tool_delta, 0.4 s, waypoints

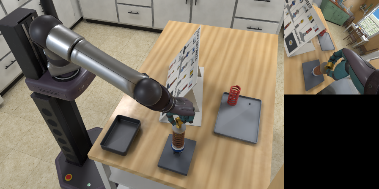R 78 696 544, 0 100 0, 92 0 39, 20, tips 15 27 124, 24 62 125, 6 63 125, -10 40 66, -21 40 59. Base. Camera 930, -5 71 70, 100 7 0

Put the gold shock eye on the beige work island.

R500500500500500500498t500501500i500497500m500498499r500500500l500500500 B500500500
